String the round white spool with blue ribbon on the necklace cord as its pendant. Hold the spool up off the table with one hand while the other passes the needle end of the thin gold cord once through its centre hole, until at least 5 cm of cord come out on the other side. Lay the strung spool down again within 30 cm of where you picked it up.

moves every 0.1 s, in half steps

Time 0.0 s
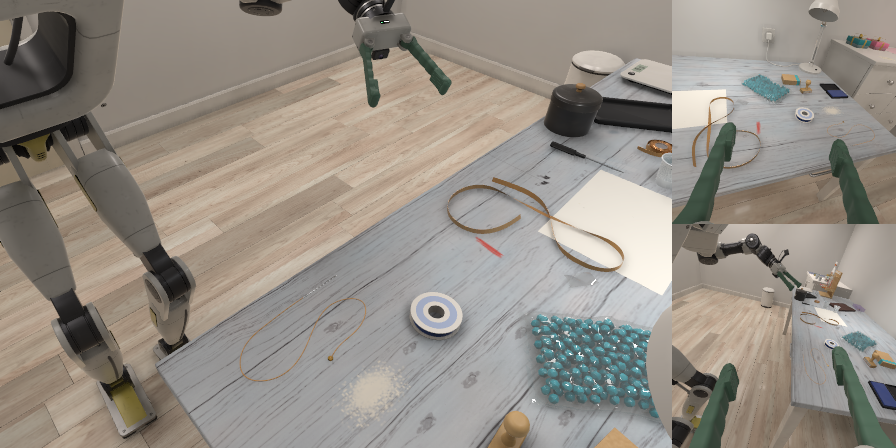C541 R400584342572532562570463438124e272574309 L531595443532543415407498464124e454583556

R500500500500500500460 L500500500500500500478
R508506500502506501460 L501504489500502500500
R521514500505516503460 L501512475502504499500
R544530502508530506460 L503524449504506501500
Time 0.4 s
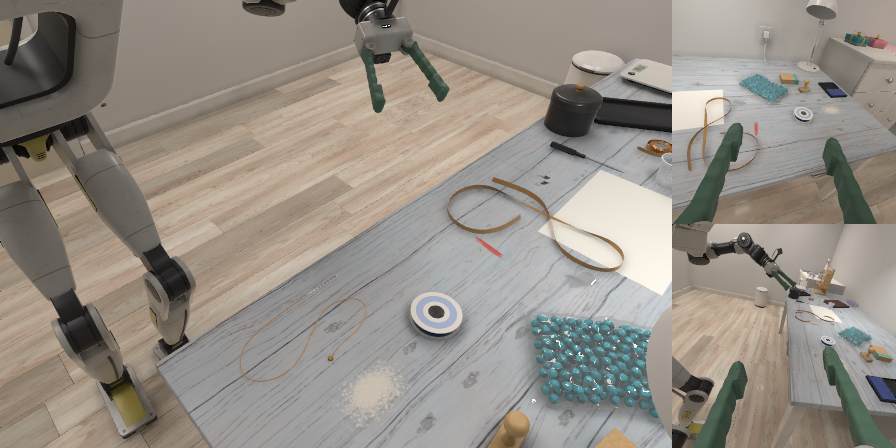C541 R404586342576532556565466432095e272576310 L531597439530543415406499466102e456583555

R565544501511546509460 L503536422507510502500
R575552500514554513460 L506542409509512502500
R577554500514556513460 L505542407508512500500
R573552501513556511463 L505538412506512500500
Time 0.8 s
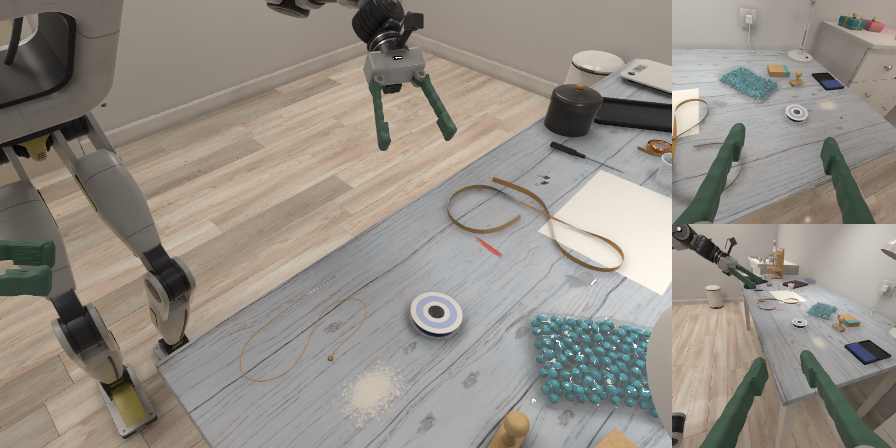C541 R420597342589535528537478409038e277590318 L533606419522549415403500475102e473581548

R566548500513554511500 L504536418506512500500e569498448
R562544499513550511500 L503536422506510500500e561504442
R558542499511546509500 L502534427504510501500e552508442
R552540500509542510500e565564561 L503530435504508501500e542512443
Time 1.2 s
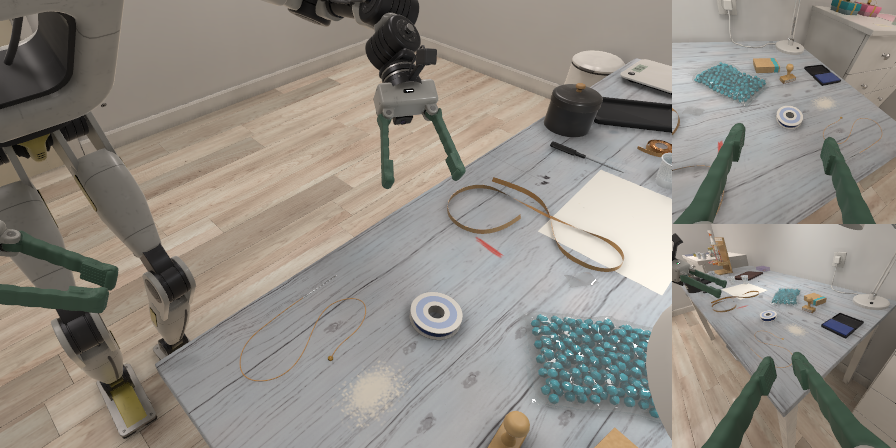C541 R433607342592540500504489401022e291608331 L533614403515552416402500482102e487582535

R546536500508538508500e559550556 L502526441504508501500e534518443
R544532500508536508500e557552571 L503524443504508501500e529520440
R535528501506530507500e549548578 L502520456504506501500
R525520501504520505500e535538573 L500512471
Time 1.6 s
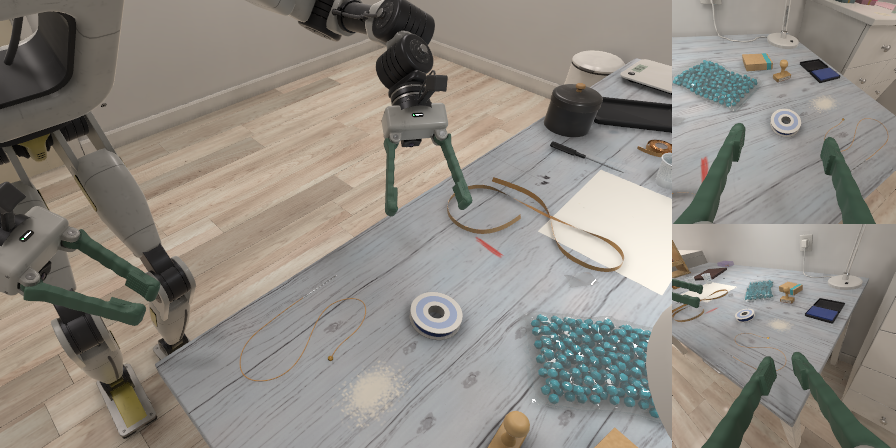C541 R441613343587546481482495402022e303618344 L534618392511555417401500487102e493585523

R516514500503514503500 L499510482502502499500
R514510498502514501500 L500508484
R514510498502512501500 L501508481500502500500
R519510503502512501500e534508511 L501510481
